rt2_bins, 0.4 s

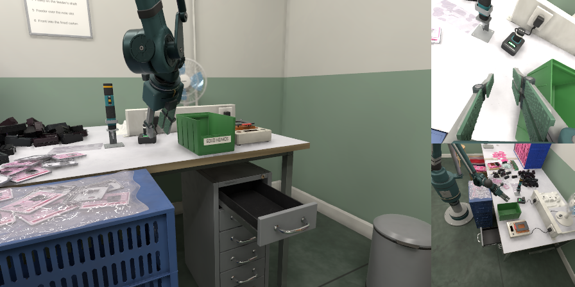R 457 750 323, 1 66 -75, 92 29 27, 50. Camera 246 -167 467, 42 88 -22, 90 -44 -2

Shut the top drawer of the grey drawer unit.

0 133 51 123 142 102 153 177
